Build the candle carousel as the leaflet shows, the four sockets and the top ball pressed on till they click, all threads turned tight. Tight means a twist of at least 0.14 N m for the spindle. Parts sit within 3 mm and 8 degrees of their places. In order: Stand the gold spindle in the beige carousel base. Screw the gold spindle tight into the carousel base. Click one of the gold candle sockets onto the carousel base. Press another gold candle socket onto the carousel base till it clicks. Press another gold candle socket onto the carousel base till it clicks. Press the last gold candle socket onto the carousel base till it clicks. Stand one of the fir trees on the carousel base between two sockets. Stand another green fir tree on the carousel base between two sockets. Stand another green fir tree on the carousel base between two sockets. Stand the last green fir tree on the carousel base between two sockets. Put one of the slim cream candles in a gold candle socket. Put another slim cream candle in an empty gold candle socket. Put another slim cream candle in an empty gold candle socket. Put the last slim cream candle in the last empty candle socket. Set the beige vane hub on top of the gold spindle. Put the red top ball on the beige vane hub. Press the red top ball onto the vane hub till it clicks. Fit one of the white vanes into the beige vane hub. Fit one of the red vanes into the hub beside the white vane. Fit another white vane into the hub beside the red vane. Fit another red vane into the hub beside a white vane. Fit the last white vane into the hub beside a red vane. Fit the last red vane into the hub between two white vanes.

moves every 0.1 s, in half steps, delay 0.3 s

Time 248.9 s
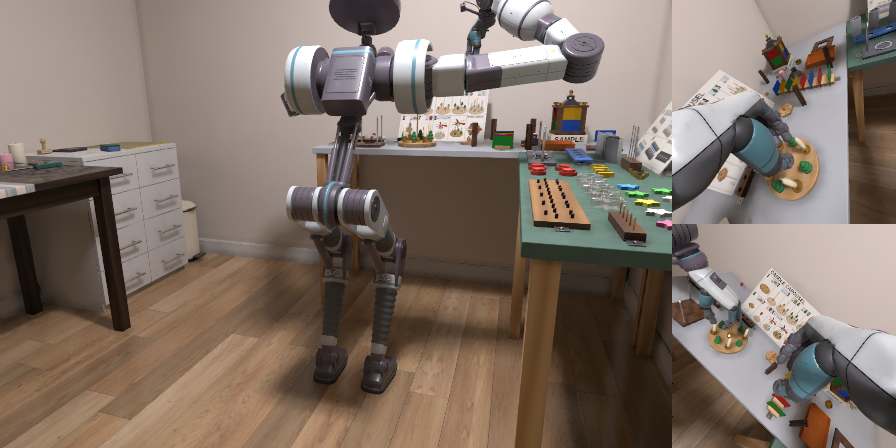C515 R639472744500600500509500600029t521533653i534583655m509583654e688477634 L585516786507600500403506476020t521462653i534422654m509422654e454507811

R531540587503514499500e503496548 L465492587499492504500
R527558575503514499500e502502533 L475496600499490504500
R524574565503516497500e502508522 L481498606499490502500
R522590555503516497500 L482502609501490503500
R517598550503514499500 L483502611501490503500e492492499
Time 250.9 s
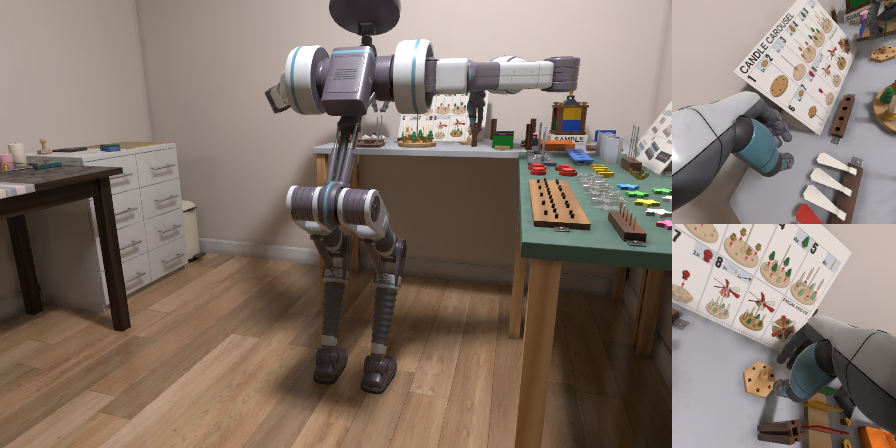C515 R659539800501600503550497586030t521533653i534583655m509583654e690488668 L557517866500600499412500452020t521462653i533422654m509422654e439503808

R492502503
R487506506
R481512510
R481518510
R484522509
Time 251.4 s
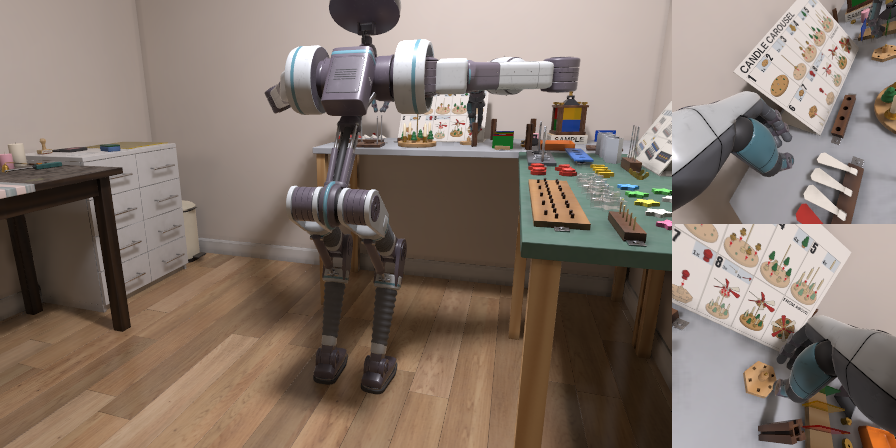C515 R659539800501600503551496586030t521533653i534583655m509583654e690488668 L557517866500600500412500452020t521462653i534422654m509422654e439503808

R489526506e498502512
R495528502e500502506
R498528499t500504500i500497500m500498500e500506500
R498526499t500507500i500494500m500495500e500508500
R499514502i500494500
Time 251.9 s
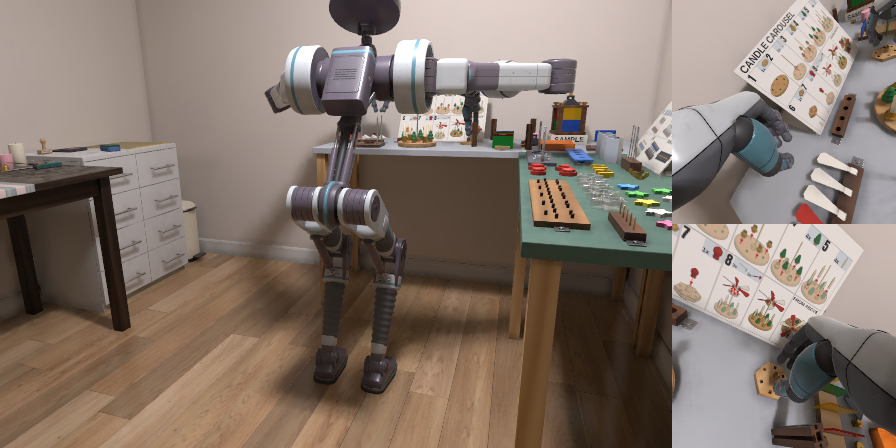C515 R655544803501600503551497586030t521533653i534583655m509583654e690490672 L557518866500600500412500452020t521462653i534422654m509422654e439503808

Rt500506500i500493500m500495500
Rt500505500i500493500m500495500
R500500500t500505500i500493500m500495500
Rt500505500i500493500m500495500
Rt500500499i500498499m500495500
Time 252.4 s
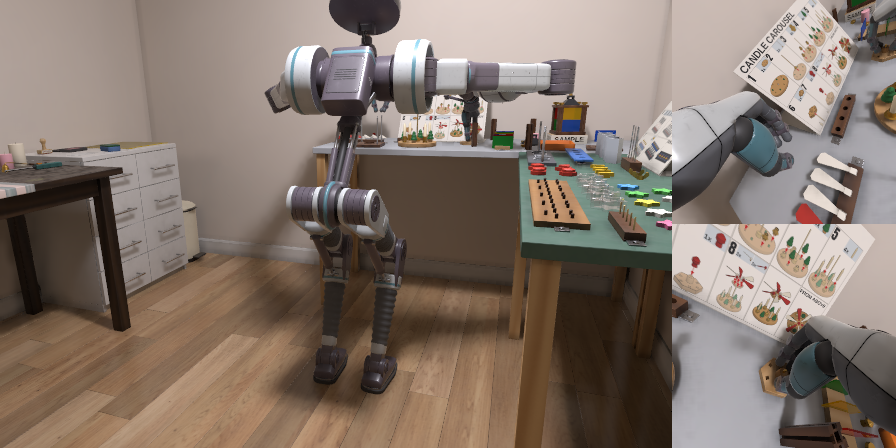C515 R654549803501600503551496586017t522540654i534576655m509578655e690491673 L557518866500600500412500452020t521462653i534422654m509422654e439503808

Rm500498500
Rt501508498i499494498m500498499
Rt501514497i499493498m500498498
Rt501514497i499493498m500497498
Rm500496498
